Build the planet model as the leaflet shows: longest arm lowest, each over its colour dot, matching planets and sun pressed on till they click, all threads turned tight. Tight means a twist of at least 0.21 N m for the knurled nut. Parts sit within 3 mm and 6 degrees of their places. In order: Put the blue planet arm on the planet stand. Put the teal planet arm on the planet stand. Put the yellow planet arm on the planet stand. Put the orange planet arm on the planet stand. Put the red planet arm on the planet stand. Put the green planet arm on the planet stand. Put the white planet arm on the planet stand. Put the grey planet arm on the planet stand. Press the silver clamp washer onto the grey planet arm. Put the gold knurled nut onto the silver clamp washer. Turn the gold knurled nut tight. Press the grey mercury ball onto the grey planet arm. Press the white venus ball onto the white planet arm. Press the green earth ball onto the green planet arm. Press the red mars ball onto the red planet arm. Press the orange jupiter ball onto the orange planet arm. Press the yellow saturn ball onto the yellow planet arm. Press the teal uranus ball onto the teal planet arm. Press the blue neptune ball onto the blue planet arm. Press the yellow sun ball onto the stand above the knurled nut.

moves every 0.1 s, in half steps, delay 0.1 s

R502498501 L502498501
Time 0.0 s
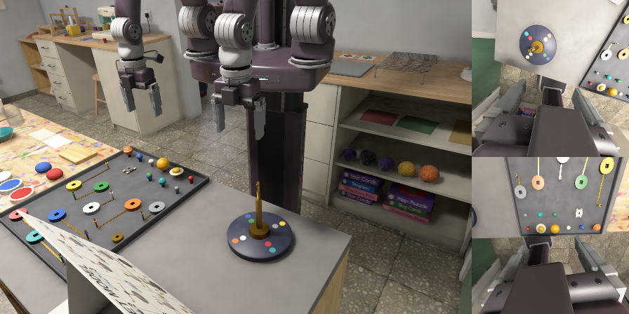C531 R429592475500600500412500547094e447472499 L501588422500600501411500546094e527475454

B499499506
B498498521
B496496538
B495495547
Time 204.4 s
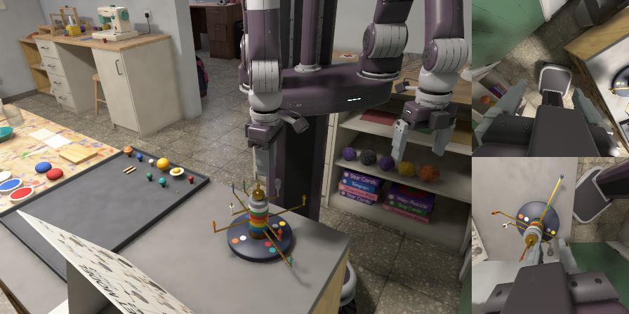C531 R511609417501600500546500589034e514491449 L606605414500600501401500486094e608492456

R403498586
R399498589500500502500
R398500589
R398500589
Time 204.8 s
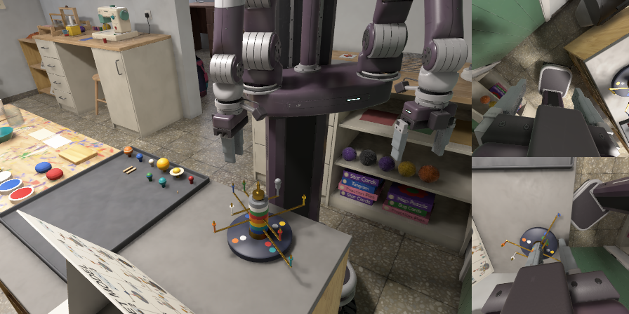C531 R490609434501600499546500589034e503488459 L605605414500600501401500486094e608492456

R398500589
R398498589
R398498591
R398500591
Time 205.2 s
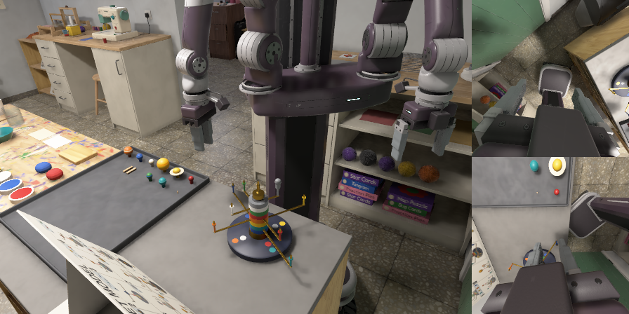C531 R469609452501600499546501589034e492488468 L605605414500600501401500486094e608492456

R400502591
R399508589
R399518589
R403540586
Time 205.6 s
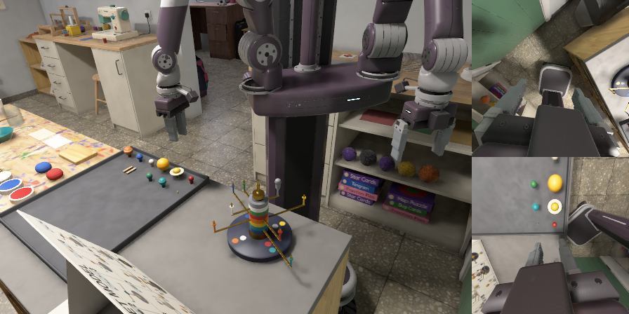C531 R448611469501600499546501589034e479492477 L605605414500600501401500486094e608492456

R410560582
R415576575
R420586570
R426588569
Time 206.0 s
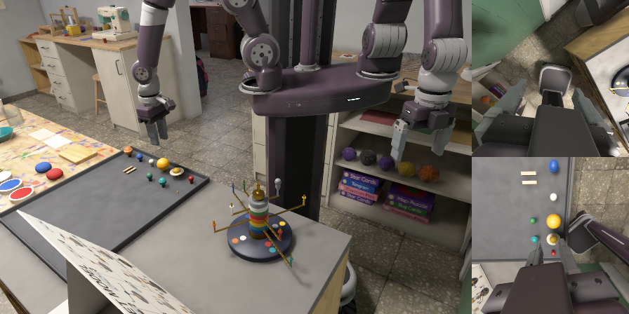C531 R430625485501600499546500589034e461507485 L605605414500600501401500486094e608492456

R430582563
R446562550
R464542533
R483520516
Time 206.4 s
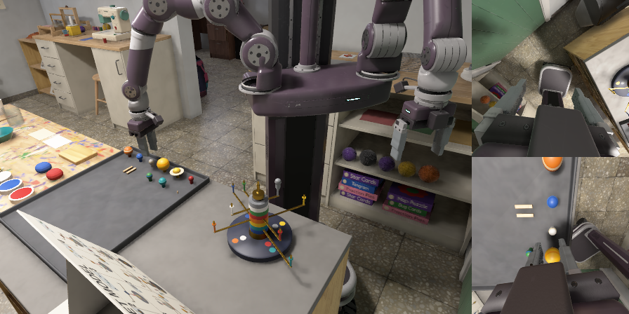C531 R419638495501600500546500589034e453519491 L605604414500600501401500486094e608492456

hold
hold
hold
hold
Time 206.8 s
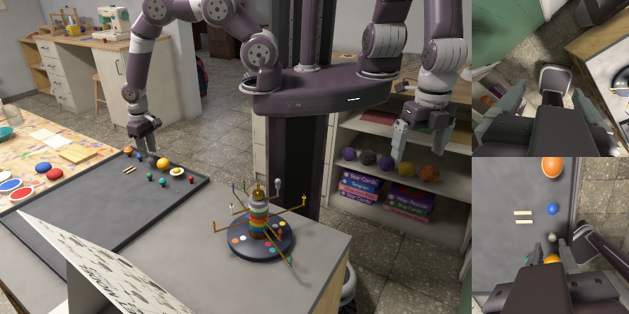C531 R418640496500600500546500589034e451522492 L605605414500600501401500486094e608492456

hold
R501514504
R502530508
R502540508
R502540508
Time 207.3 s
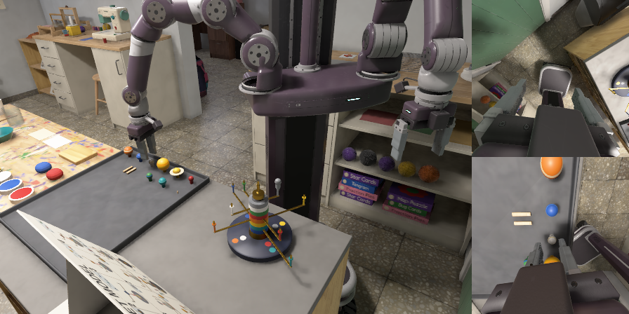C531 R418644497500600500546500589034e449527493 L605605414500600501401500486094e608492456

R501532504
R502520501
hold
R502500501
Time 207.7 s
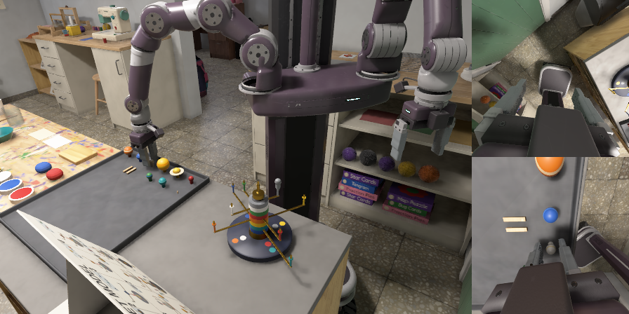C531 R417650497500600500546500589034e448531493 L605604414500600501401500486094e608492456

hold
hold
R502498500500500500466
hold
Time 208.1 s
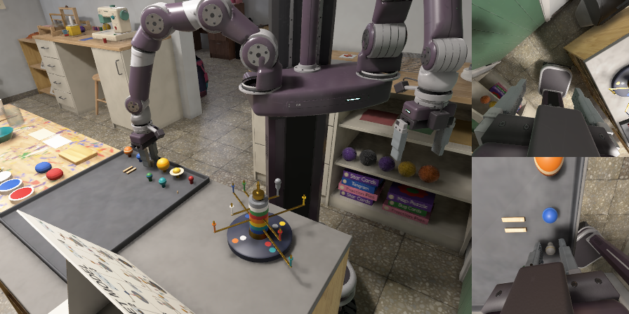C531 R417650497500600500546500589018e448531493 L605605414500600501401500486094e608492456

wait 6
R502498500
hold
hold
R502484500
R502468500
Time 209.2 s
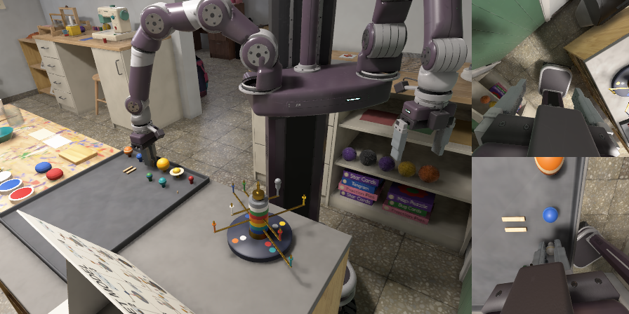C531 R418650497500600500546500589018e448530493 L605605414500600501401500486094e608492456

R505440495
R511414487
R525396467
R541392447
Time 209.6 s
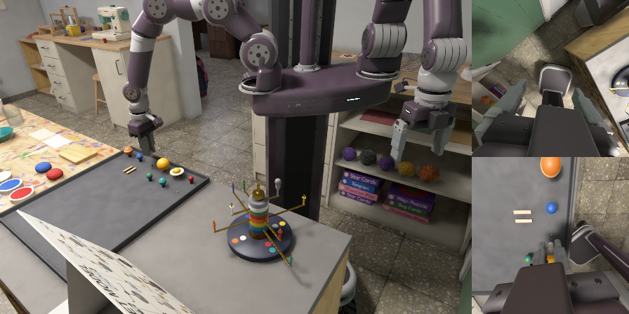C531 R420634494499600500546500589018e454516490 L605604414500600501401500486094e608492456

R553398428
R563410416
R572432405
R579450398
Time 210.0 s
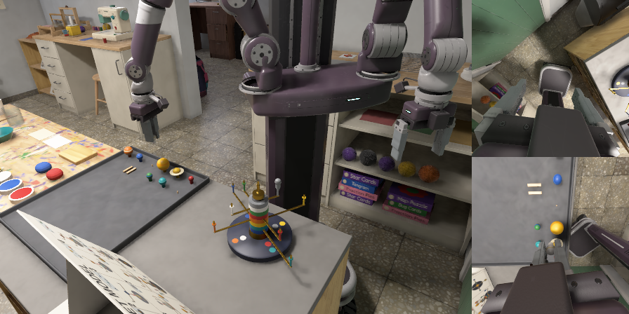C531 R432616477499600501546500589018e469499480 L605605414500600501401500486094e608492456

R580472393
R581488391
R583498390
R584500392
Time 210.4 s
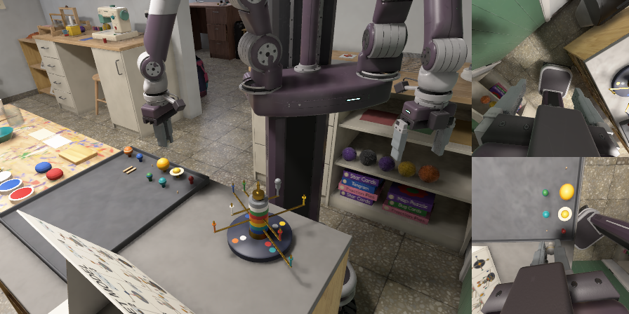C531 R449612455499600501546499589018e480494468 L605605414500600501401500486094e608492456

R584498392
R584498392
R583498390
R583498390
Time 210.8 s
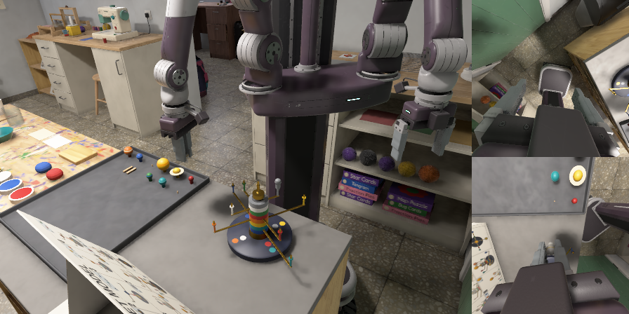C531 R465612433499600501546499589018e489494455 L605605414500600501401500486094e608492456

R584500392
R582500395
R577500400
R569498410
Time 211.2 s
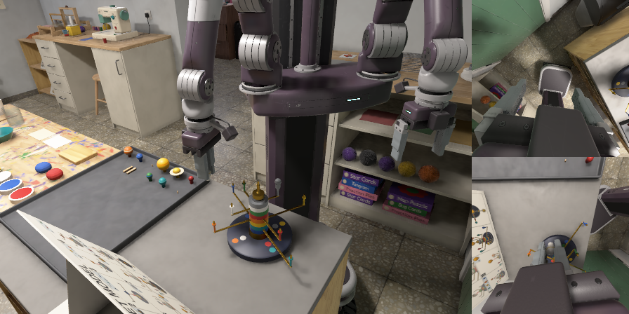C531 R482612411499600501546499589018e498497444 L605605413500600501401500486094e608492456

R553498434
R534498459
R516498482
R505498495
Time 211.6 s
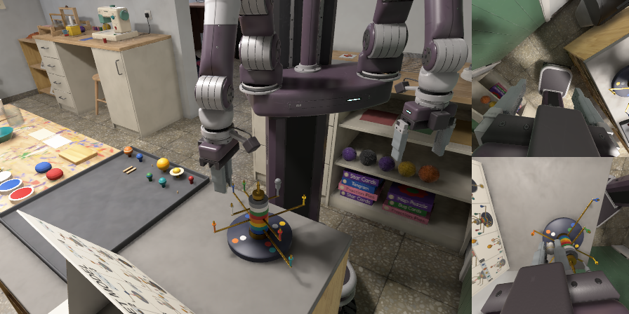C531 R489612401500600500546500589018e502498439 L605605414500600501401500486094e608492456

hold
hold
R510502489
R518504479
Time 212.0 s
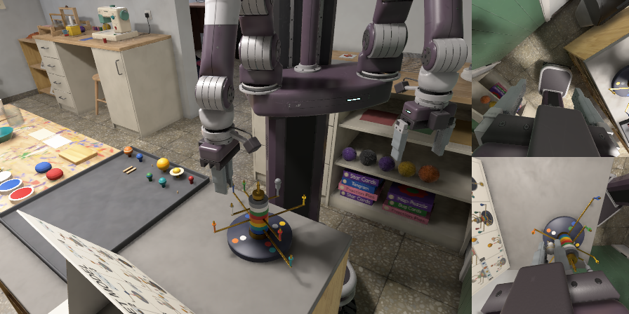C531 R490612400500600500546500589018e503499438 L605605414500600501401500486094e608492456

R517504477
R512504483
R508510492
R503516497
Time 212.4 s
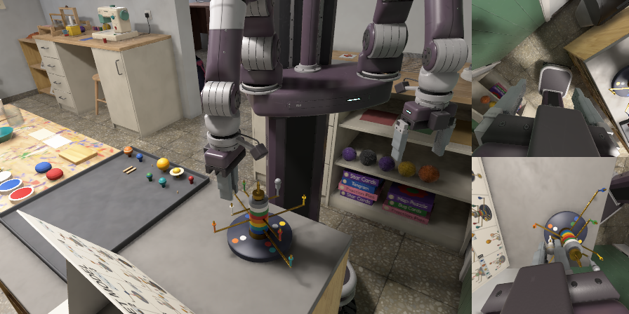C531 R493614396500600500546500589018e504501435 L605605414500600501401500486094e608492456

R500516502
R500514502
hold
hold
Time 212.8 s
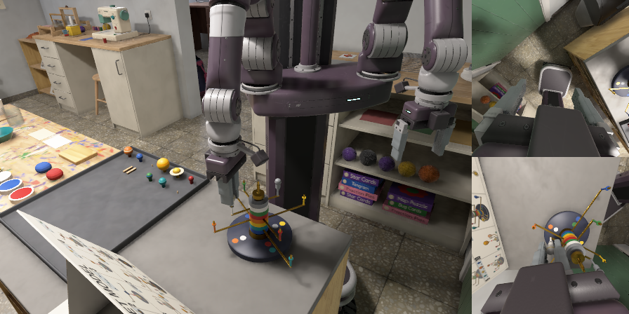C531 R492617396500600500546500589018e504503433 L605605414500600501401500486094e608492456

hold
R500504502
R500510502
R500514502
R502516501
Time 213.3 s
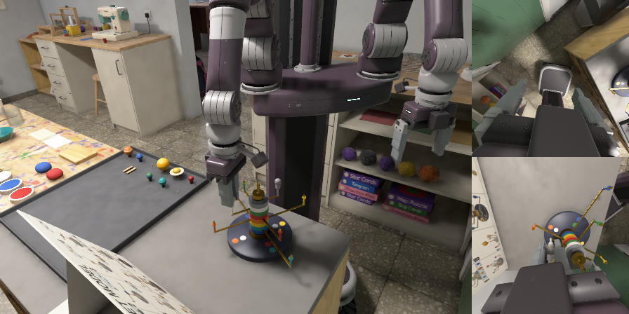C531 R492618396500600500546500589018e503504433 L605605414500600501401500486094e608492456

R502518501
hold
hold
hold
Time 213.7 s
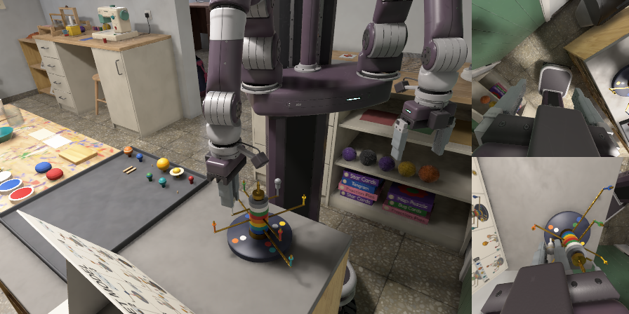C531 R492618396500600500546500589018e503504433 L606605414500600501401500486094e608492456

R500508502
R500500502
R500498502
R500496502
hold
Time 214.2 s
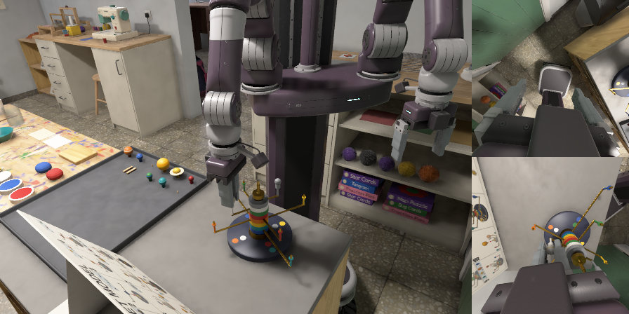C531 R493618396500600500546500589018e503504433 L605605413500600501401500486094e608492456

hold
R500496502500500500512
hold
hold
hold
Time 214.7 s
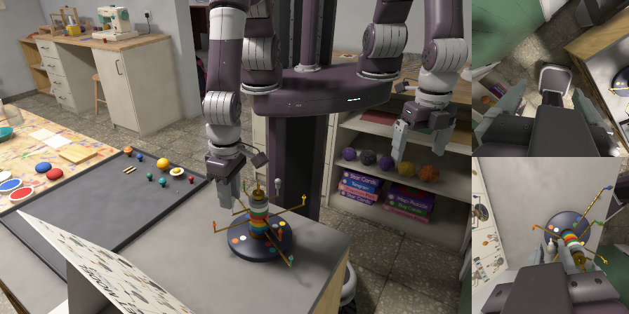C531 R492618396500600500546500589030e503504433 L605605414500600501401500486094e608492456

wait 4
R501500504
hold
R501498504
hold
hold
R502486501500500500505
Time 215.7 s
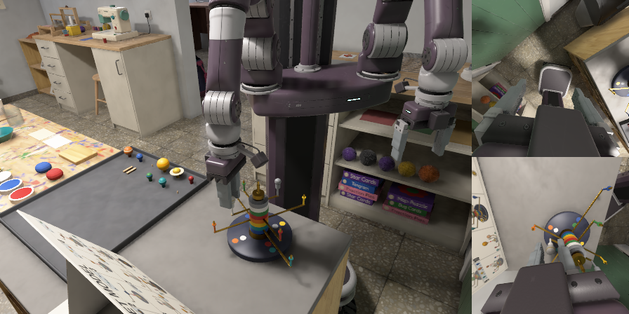C531 R492618396500600500546500589030e503503433 L605605414500600501401500486094e608492456

R501474504
R491466512
R478468528
R458480549
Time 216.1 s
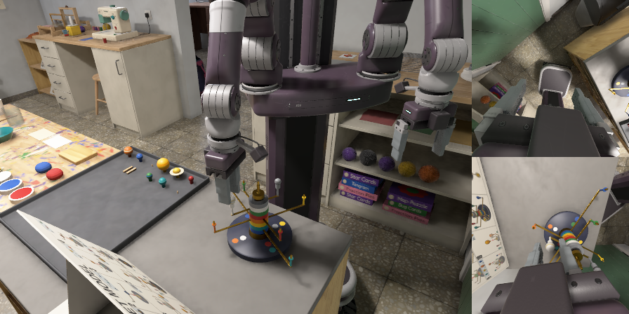C531 R491613398500600500546500589035e503499437 L605605414500600501401500486094e608492456

R438492570
R422498588
R415498596
R414498598500500502500
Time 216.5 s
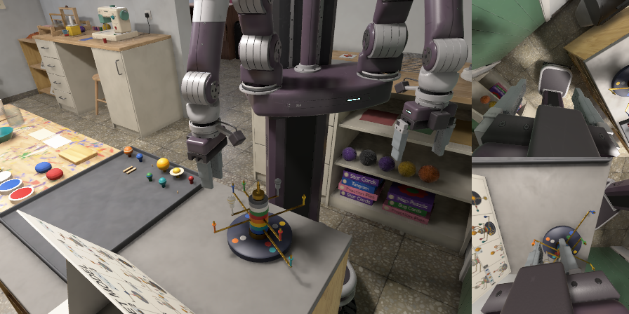C531 R478612413501600499546500589035e494496447 L605605414500600501401500486094e608492456

R412498598
R412500600
R412500598
R412502600
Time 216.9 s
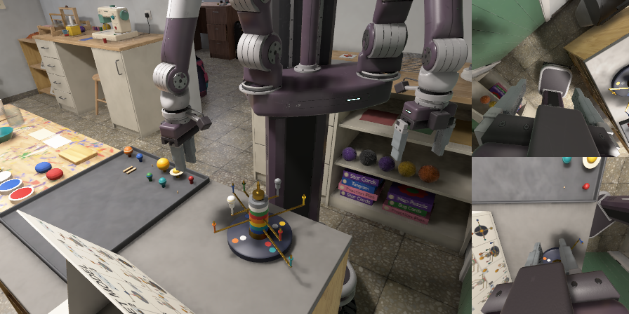C531 R459612432501600499546501589035e484495458 L605605414500600501401500486094e608492456

R412510600
R414528598
R419550593
R423568586
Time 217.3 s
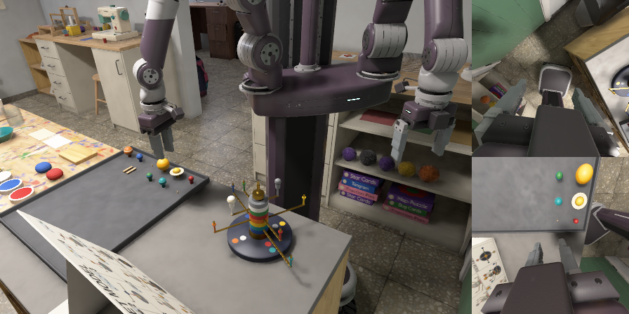C531 R442616452501600499546501589035e471501467 L605605414500600501401500486094e608492456

R429580582
R434584577
R441580571
R455562556
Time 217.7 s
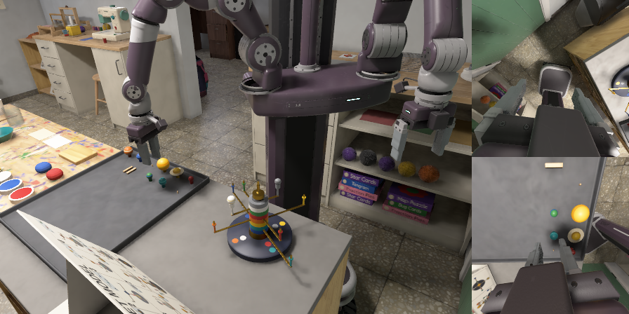C531 R427632468501600499546500589035e456516475 L605605414500600501401500486094e608492456

R472540537
R486518518
hold
hold
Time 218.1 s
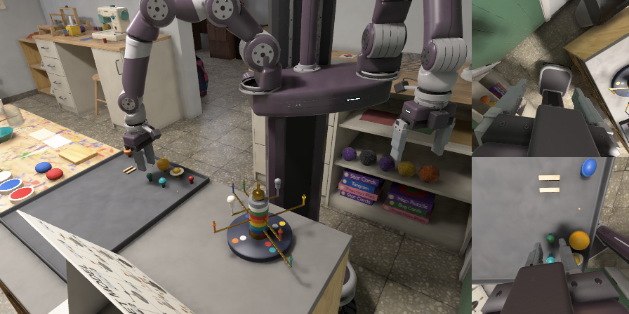C531 R421640474501600500546500589035e452521478 L605605414500600501401500486094e609492456

R500498502
R500500502
R500514502
R502528500
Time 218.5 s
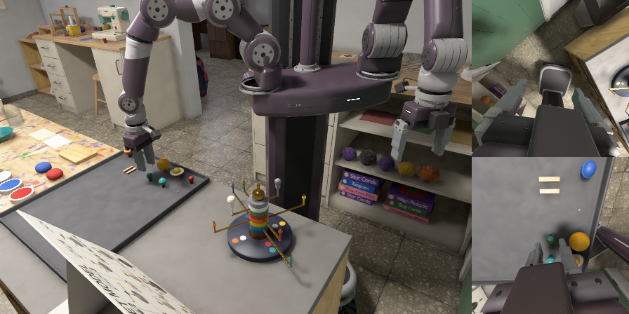C531 R421640474500600500546500589035e452522478 L605605414500600501401500486094e608492456

R502538500
R502540500
R502532501
R502520501
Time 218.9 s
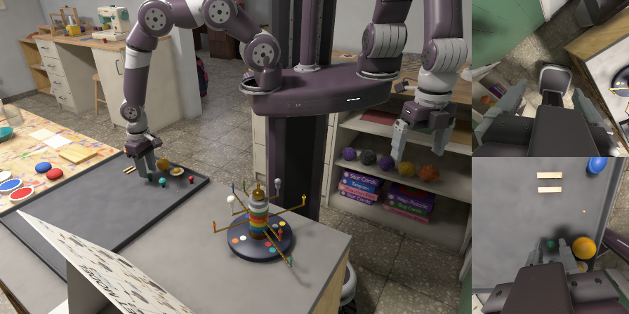C531 R421648474500600500546500589035e449529477 L605605414500600501401500486094e608492456

hold
hold
hold
hold
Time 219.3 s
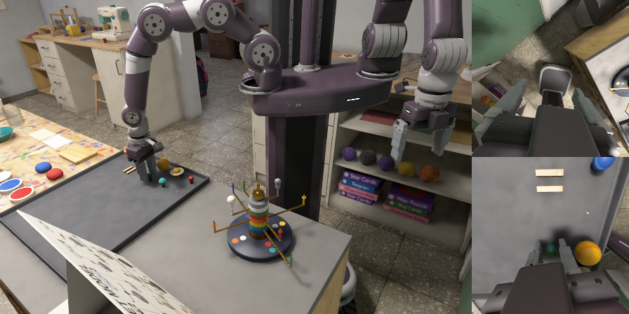C531 R421650474500600500546500589035e449530477 L605605414500600501401500486094e608492456

hold
R502498500
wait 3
R500498500500500500465
hold
hold
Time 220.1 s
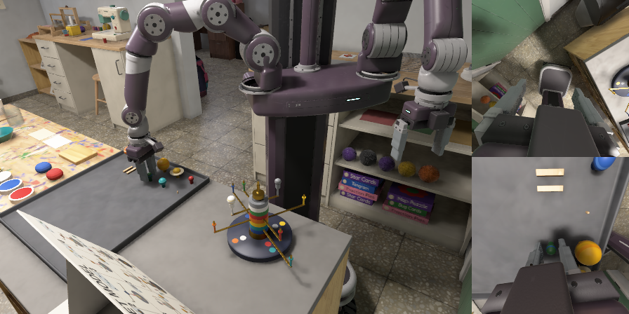C531 R421650474500600500546500589019e449530477 L605605414500600501401500486094e608492456

hold
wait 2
R502486501
R502470501
R506442499
